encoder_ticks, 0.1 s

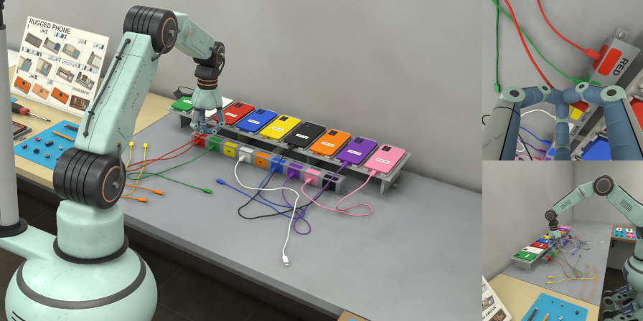R joints -6 35 81 0 61 19, 525 59 89, -12 1 -99, 97 -23 -12, 0, tips 0 -6 131, 7 3 132, -6 3 132. Torso joints 227. Base. Camera -874 -842 1019, 74 41 -53, 48 -87 0
1983,2445,2971,2048,2743,2267,0,0,-6,131,7,3,132,-6,3,132,227,0,0,2048

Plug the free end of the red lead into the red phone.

1988,2496,2876,2045,2797,2206,0,0,4,123,-9,-5,119,10,-6,118,226,0,0,2048
